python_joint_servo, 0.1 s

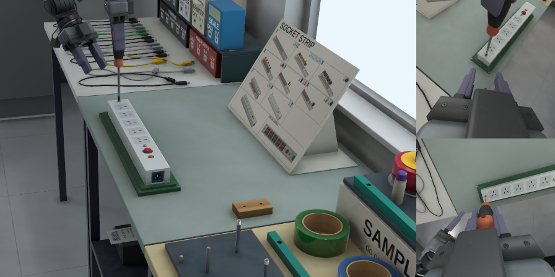R joints 78 -18 -119 85 -66 -12 -143, 298 119 224, 6 -3 -100, -40 -92 0, 32. L joints -3 57 -44 97 -36 6 10, 280 214 132, 12 -70 -71, -99 -17 0, 46. Torso joints 698. Base. Camera -618 -1310 786, 59 67 -44, 77 -64 5
right.servo_j([1.356, -0.307, -2.082, 1.478, -1.153, -0.215, -2.491])
right.gripper.move(0.032)
left.servo_j([-0.058, 0.994, -0.771, 1.693, -0.624, 0.106, 0.182])
left.gripper.move(0.046)
torso.move(0.698)
base.move(0.000, 0.000, 0.000)

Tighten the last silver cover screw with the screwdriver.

right.servo_j([1.349, -0.308, -2.088, 1.469, -1.150, -0.215, -2.491])
right.gripper.move(0.000)
left.servo_j([-0.059, 0.995, -0.771, 1.695, -0.623, 0.105, 0.183])
